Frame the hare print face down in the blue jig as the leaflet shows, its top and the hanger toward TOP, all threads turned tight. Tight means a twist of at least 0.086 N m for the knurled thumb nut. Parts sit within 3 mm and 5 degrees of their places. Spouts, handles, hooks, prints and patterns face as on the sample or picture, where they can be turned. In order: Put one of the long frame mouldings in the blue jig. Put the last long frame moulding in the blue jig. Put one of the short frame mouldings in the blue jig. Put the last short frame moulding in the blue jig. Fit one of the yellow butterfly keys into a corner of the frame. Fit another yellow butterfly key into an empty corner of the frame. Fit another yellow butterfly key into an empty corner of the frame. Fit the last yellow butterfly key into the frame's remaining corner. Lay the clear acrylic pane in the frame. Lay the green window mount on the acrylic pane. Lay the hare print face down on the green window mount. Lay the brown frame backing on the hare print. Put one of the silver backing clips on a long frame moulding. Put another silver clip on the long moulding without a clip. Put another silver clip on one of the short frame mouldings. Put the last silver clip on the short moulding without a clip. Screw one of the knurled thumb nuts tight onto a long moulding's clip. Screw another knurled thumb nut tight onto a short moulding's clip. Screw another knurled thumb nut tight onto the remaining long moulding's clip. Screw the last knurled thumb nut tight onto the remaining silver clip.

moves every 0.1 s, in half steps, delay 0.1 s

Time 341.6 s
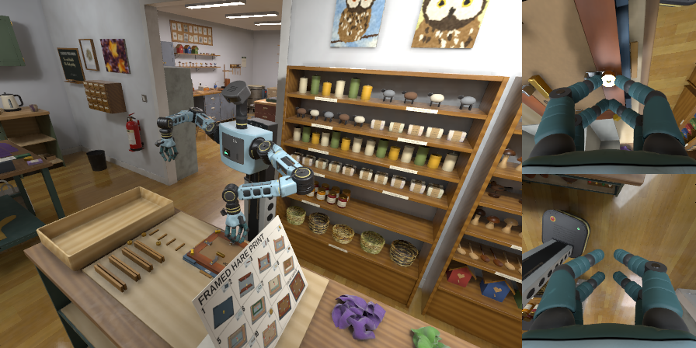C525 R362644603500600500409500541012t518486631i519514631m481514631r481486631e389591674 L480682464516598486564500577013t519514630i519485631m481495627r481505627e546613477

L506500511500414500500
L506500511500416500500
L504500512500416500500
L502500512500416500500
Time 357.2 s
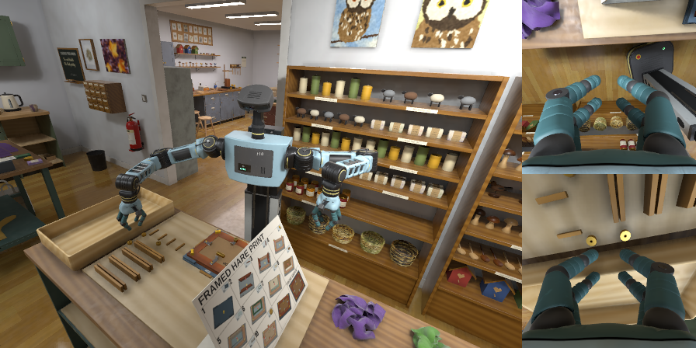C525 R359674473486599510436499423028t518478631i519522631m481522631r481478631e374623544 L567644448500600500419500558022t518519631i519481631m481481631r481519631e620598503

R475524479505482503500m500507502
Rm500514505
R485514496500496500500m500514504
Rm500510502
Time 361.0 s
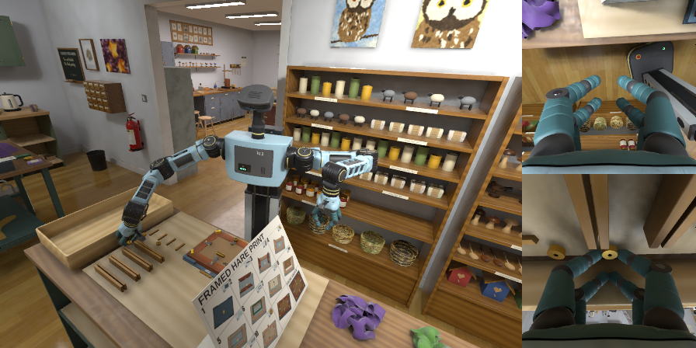C525 R355688468457587526447499415019t518484631i519519631m481507631r481493631e380629529 L567644448500600500419500558022t518519631i519481631m481481631r481519631e620598503

R500494502i500489497
R500478502i500489497
R506460503m500491496r500509496
R523442503t500507497i500488496m500490495
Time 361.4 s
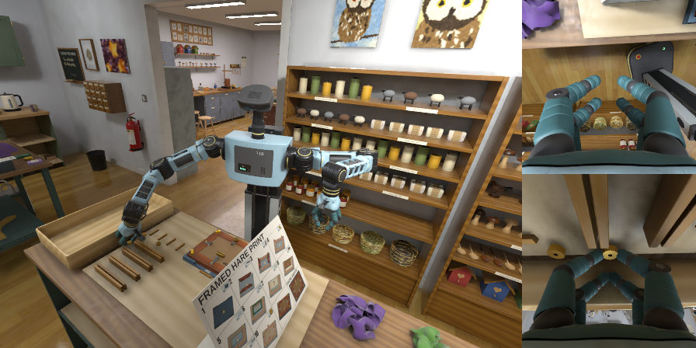C525 R355688468457587526447499415015t518486631i519517631m481506630r481494630e379629529 L567644448500600500419500558022t518519631i519481631m481481631r481519631e620598503

R547434502500504500500t500508497r500510495e494478497
R579436501500508500500t500509497i500486495m500488494r500512494e494470487
R607444502500510500500t500510496i500484494m500486493r500514493e497464476
R627456501500512500500t500511495i500482492m500484491r500516491e502464467
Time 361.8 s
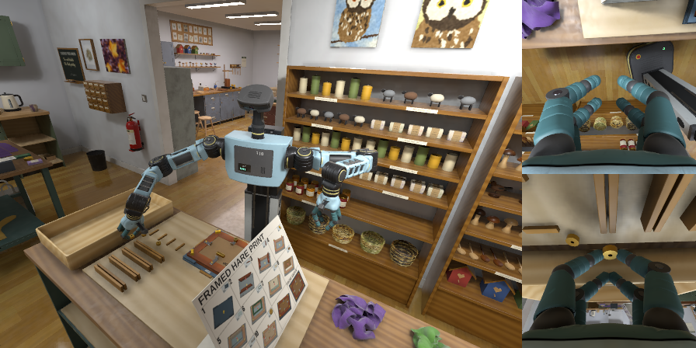C525 R361678468457587526446499416015t518486631i519517631m481506630r481494630e378625530 L567644448500600500418500558022t518519631i519481631m481481631r481519631e620598503

R635466502502512500500t500513495i500479491m500482490r500518490e508464456
R640476503502512498500t500514494i500478490m500481489r500519489e513466450
R640484505502512498500e520472443
R642492505502514498500e528478438
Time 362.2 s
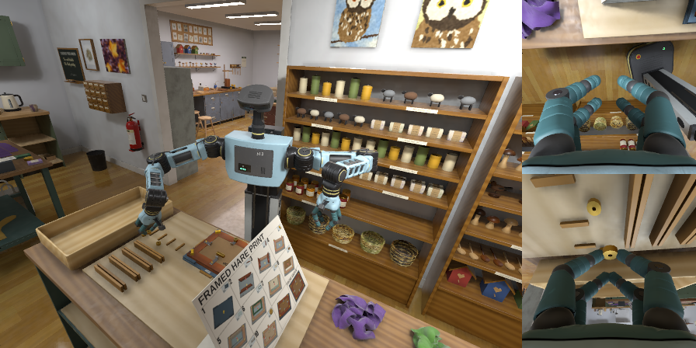C525 R379672468458587528441498419014t518487630i519517631m481505630r481495630e379620524 L567644448500600500418500558022t518519631i519481631m481481631r481519631e620598503

R642496503500514498500i500478490e535482433
R642502503500514498500e543480428
R642506503500512498500e548472425
R642512503502512500500e560468419
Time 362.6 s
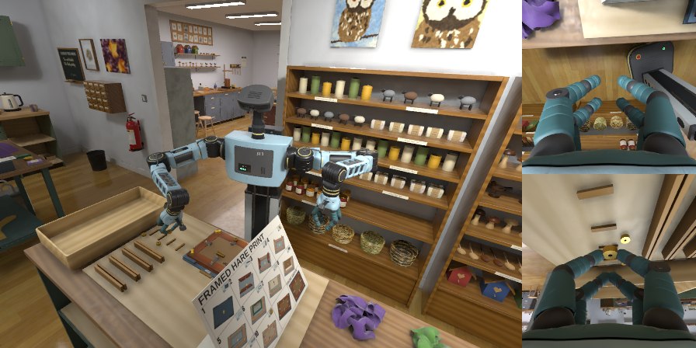C525 R405671468461587531435499424014t518487630i519517631m481505630r481495630e383616514 L567644448500600500419500558022t518519631i519481631m481481631r481519631e620598503

R638514504502512500500e564462423
R630516503500512498500e571462426
R615514503500510498500e566464439
R589512504500508498500e560466450
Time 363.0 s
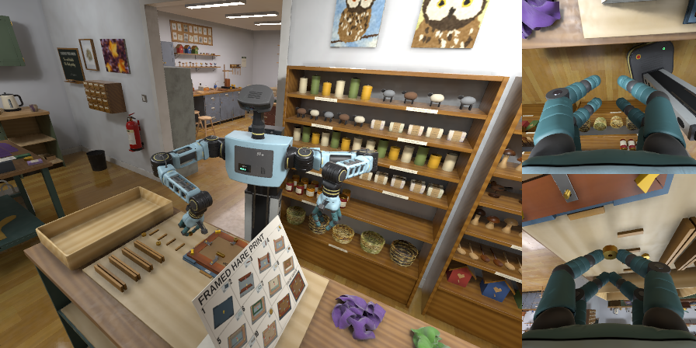C525 R427673468463586534431499428014t518487630i519517631m481505630r481495630e393611501 L567644447500600500419500558022t518519631i519481631m481481631r481519631e620598503

R561510504500506498500e544472466
R533506504
R514502502
hold
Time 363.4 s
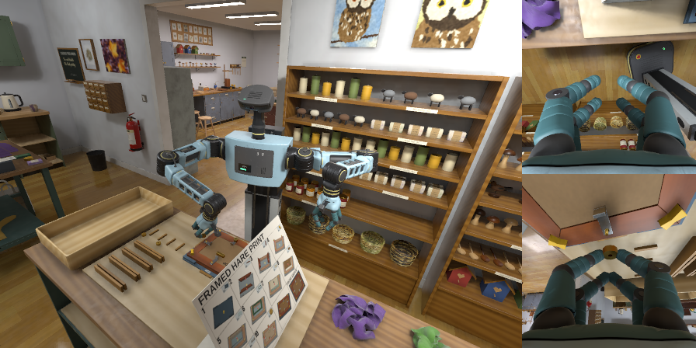C525 R440675468464586536428499430014t518487630i519517631m481505630r481495630e401606494 L567645448500600500419500558022t518519631i519481631m481481631r481519631e620598503

hold
hold
R502506500
R505512495
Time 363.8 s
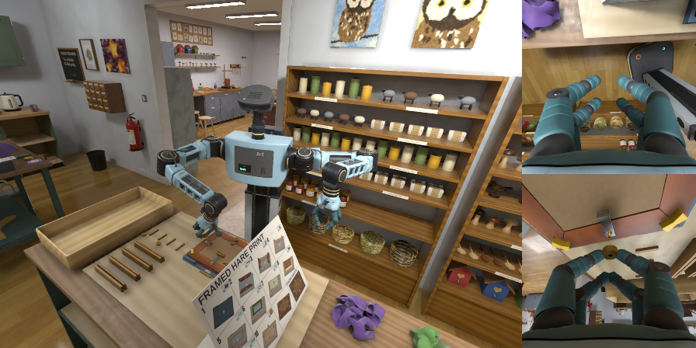C525 R440675468465587535428499431014t518487630i519517631m481505630r481495630e402606494 L567645448500600500419500558022t518519631i519481631m481481631r481519631e620598503

R507516495
R507516495
R506514497
R502512500
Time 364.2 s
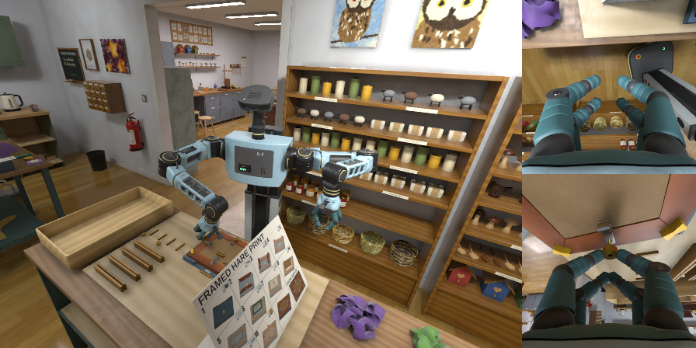C525 R442678467465587536428499431014t518487630i519517631m481505630r481495630e403607493 L567645447500600500418500558022t518519631i519481631m481481631r481519631e620598503

R500512502
R498512502
hold
R498504502
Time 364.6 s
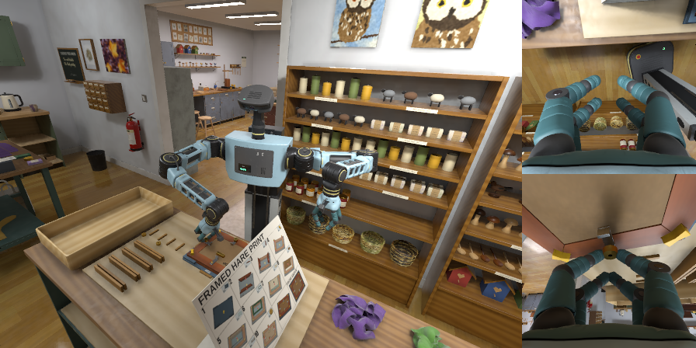C525 R442680467465587536428499431014t518487630i519517631m481505630r481495630e404608493 L567645448500600500419500558022t518519631i519481631m481481631r481519631e620598503

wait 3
Rt500510496i500483493m500485492r500515492
Rt500503499i500494498m500495498r500505498
Rt500499500i500501500m500501500r500499500
Rt500497500i500503500m500503500r500497500
Rt500496500i500505500m500505500r500495500
hold
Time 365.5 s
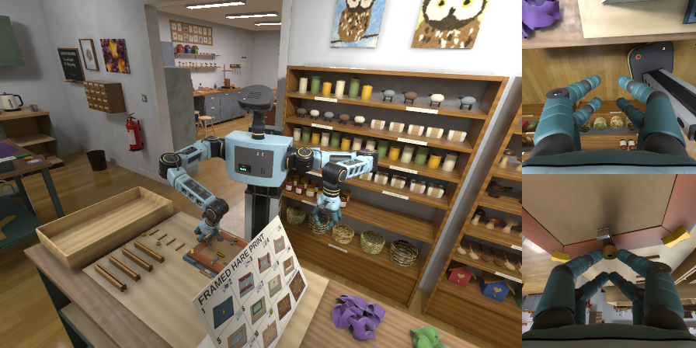C525 R442680467465587535428499431018t518484631i519518631m481507630r481493630e404608493 L567645448500600500419500558022t518519631i519481631m481481631r481519631e620598503

Ri500502500m500508500r500492500
Ri500498500m500508500r500492500
hold
Rm500504500r500496500
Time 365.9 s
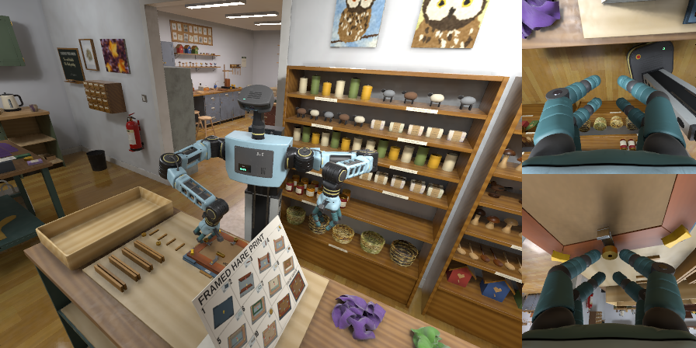C525 R442680467465587535428499431024t518481631i519521631m481514630r481486630e404608493 L567645448500600500419500558022t518519631i519481631m481481631r481519631e620598503

Rm500502501r500498501
Rm500502501r500498501
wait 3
R498500502497492496500
R496500501497482492500
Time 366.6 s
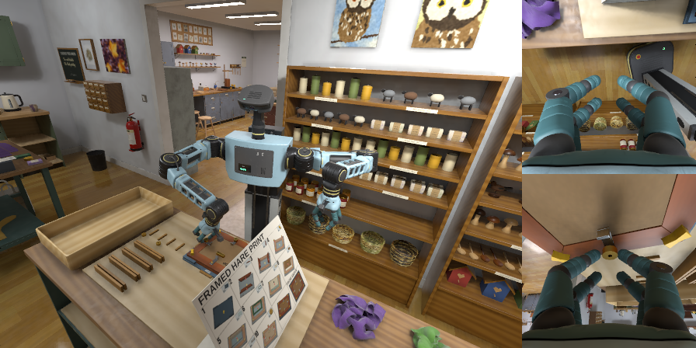C525 R442680467465587535428499431022t518481631i519519631m481519631r481481631e404608493 L567645448500600500419500558022t518519631i519481631m481481631r481519631e620598503

R494498499494464485500
R492498497491452479500
R492498497489440475500
R492500497486436474500
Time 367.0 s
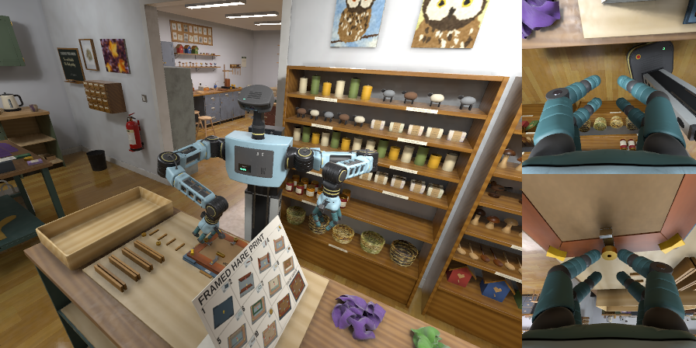C525 R441680466466590528440502420022t518481631i519519631m481519631r481481631e401607495 L567645447500600500419500558022t518519631i519481631m481481631r481519631e620598503

R492500497486436474500
R492500497488440473500
R492500499491452479500
R494498499494460485500
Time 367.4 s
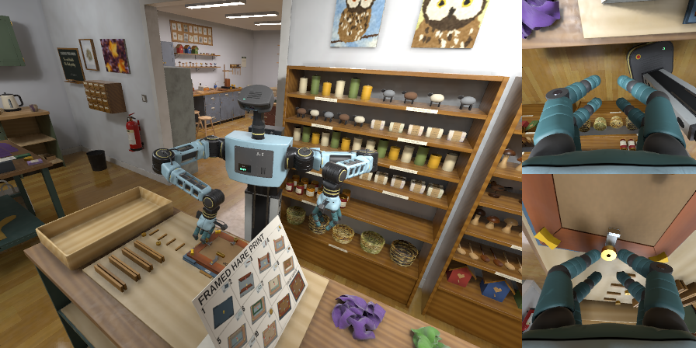C525 R440680465473596510472502404022t518481631i519519631m481519631r481481631e394606500 L567645448500600500418500558022t518519631i519481631m481481631r481519631e620598503

R495494497495454491500
R497490492497436494500
R499492490500406498500
R502498488500386500500e489482512
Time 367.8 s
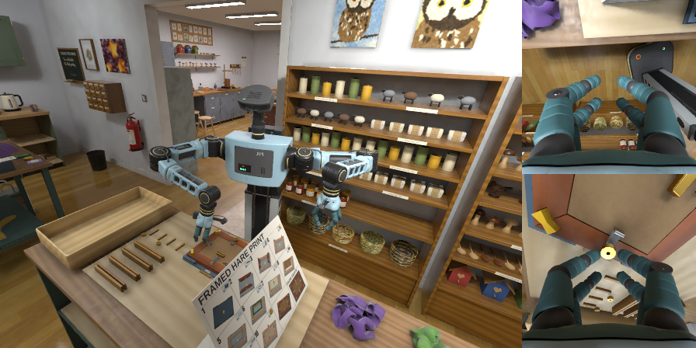C525 R440680464479598500500500400022t518481631i519519631m481519631r481481631e390605504 L567645448500600500418500558022t518519631i519481631m481481631r481519631e620598503

R505504489500386500500
R505508491500402500500
R503506495500436500500
hold
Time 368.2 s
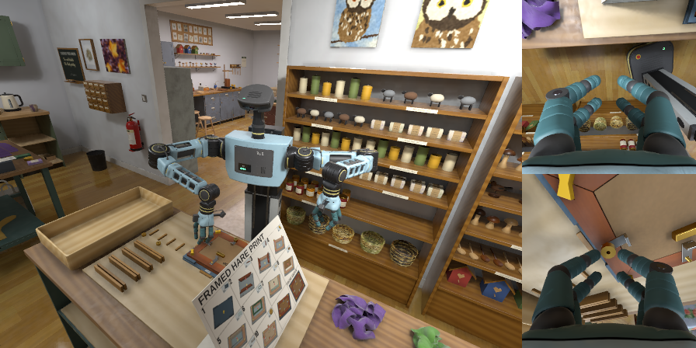C525 R440680461483598488557500418022t518481631i519519631m481519631r481481631e388603506 L567645448500600500419500558022t518519631i519481631m481481631r481519631e620598503

hold
R500500502500498500500
hold
hold
R501502504t500504501i500496501m500495500r500505500
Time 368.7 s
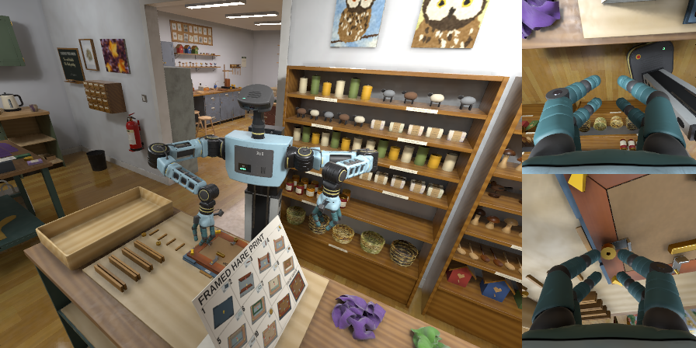C525 R441681461485598486569500427022t518481631i519519631m481519631r481481631e387602507 L567645448500600500419500558022t518519631i519481631m481481631r481519631e620598503

R499504506500504500500
R497504508500526500500t500504500i500496500
R495502509500556500500t500503498i500495498m500495498r500505498
R494502513500596500500t500506497i500490496m500491496r500509496
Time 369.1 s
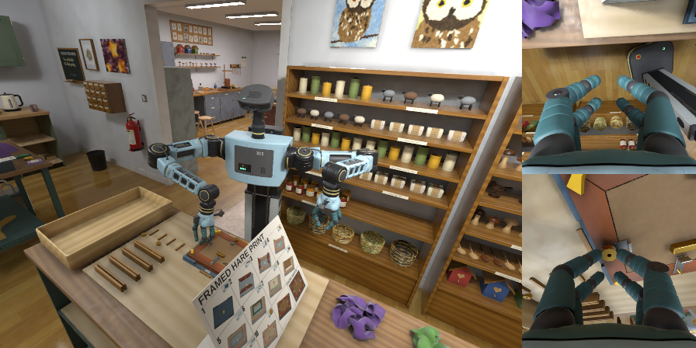C525 R441681461484598487563500423017t518484632i519517632m481515631r481485631e388603507 L567644448500600500419500558022t518519631i519481631m481481631r481519631e620598503

R494502517500626500500t500504497i500491496m500493496r500507496
R495500521500644500500t500505498m500495498
R499500522498652500500t500506498i500490496m500496498r500504498
R503500524498654500500t500509497i500485494m500492497r500507497e507514493
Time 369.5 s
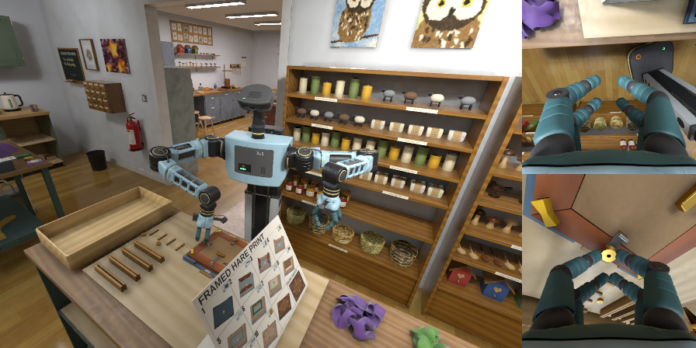C525 R440681464480598501500500400015t518484630i519516630m481508628r481492627e390605505 L567645447500600500419500558022t518519631i519481631m481481631r481519631e620598503

R509500523500656500500t500511496i500483493m500491496r500509496
R513500518500656500500t500512496i500482493m500490496r500510496
R514500516500656500500t500511496m500492496r500509497
R516500512500654500500t501510496i500484493m500493497r500507497
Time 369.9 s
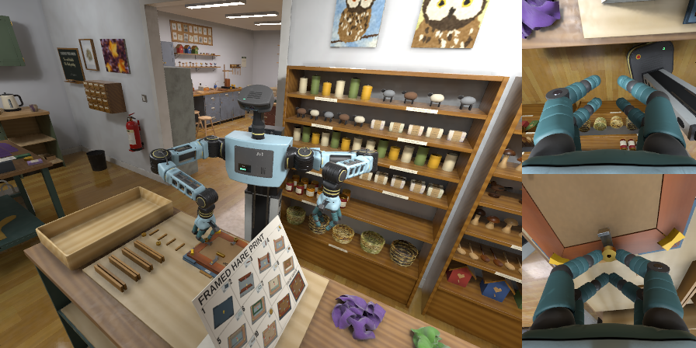C525 R442681467487598516423500437014t518485630i519515630m481506627r481494627e390608504 L567645448500600500419500558022t518519631i519481631m481481631r481519631e620598503

R519500507500654500500t501509497i500485494m500494497r500506497
R519500504500654500500t500508497i500486495m500495498r500505498e481510523
R518500500500656500500i500487495m500496498r500504498e479504525
R517500494500656500500t500507498i500488496m500497499r500503499
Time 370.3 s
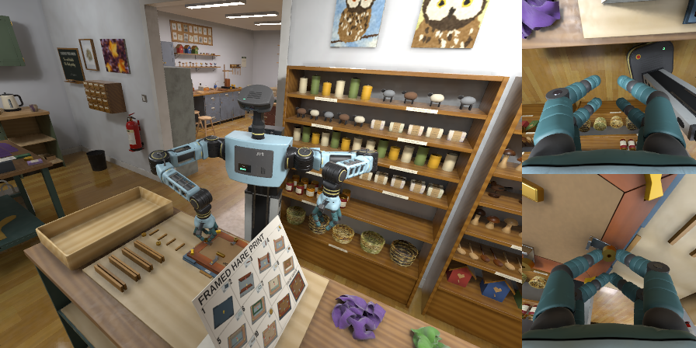C525 R445681468504598520402500519014t519485630i519516631m481506628r481494628e388611507 L567645448500600500419500558022t518519631i519481631m481481631r481519631e620598503

R517500490500656500500
R512500486500656498500i500489496m500497499r500503499
R510500485500654498500t500506498r500502499
R504500483500654498500i500490496m500498499
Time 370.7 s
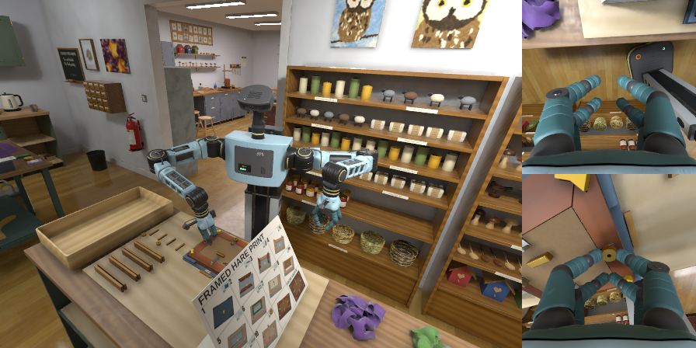C525 R448681466518598510452500588015t519485631i519516631m481507628r481494628e384611511 L567644448500600500419500558022t518519631i519481631m481481631r481519631e620598503

R500500482500654498500t500505499m500499500r500501500
R496500482500656498500i500491497e488496518
R494500483500656498500
R488500485500656498500i500492498m500500499r500500499
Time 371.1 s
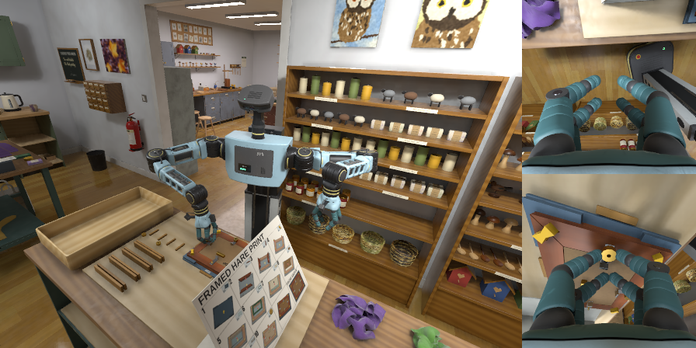C525 R448681462519598492536500593015t518485631i519516631m481507629r481493628e381612516 L567645448500600500419500558022t518519631i519481631m481481631r481519631e620598503

R484500488500656498500t500504498i500493498m500501500r500499500
R483500492500656498500i500494498m500502500r500498500
R481500494500652500500t500503499m500502501r500498501
R482500498500634500500t500505499i500492497m500499500r500501500e515512480
